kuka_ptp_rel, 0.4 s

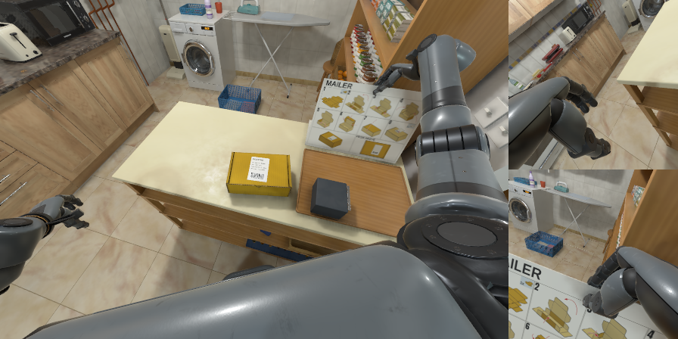R joints 46 59 1 42 63 -64 6, 672 -641 1101, 24 34 -91, 88 -48 5, 3, tips 17 32 123, 24 53 126, 6 50 123, -13 47 121. L joints 10 121 -66 128 -10 -34 138, 420 482 963, 15 8 -98, -85 -49 -17, 60, tips 17 -8 124, 27 -85 125, 6 -85 125, -16 -86 121. Torso joints 734. Base. Head -12 55. Camera 122 -15 1478, 56 -12 -82, -21 -98 0

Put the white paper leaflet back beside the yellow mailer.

R: PTP_REL {A1 -12.14, A2 1.85, A3 8.49, A4 19.68, A5 -1.71, A6 -6.73, A7 9.86}
R: GRIP(0.0)
L: PTP_REL {A1 0.00, A2 -0.17, A3 0.04, A4 -0.23, A5 0.09, A6 0.13, A7 -0.12}
L: GRIP(60.3)
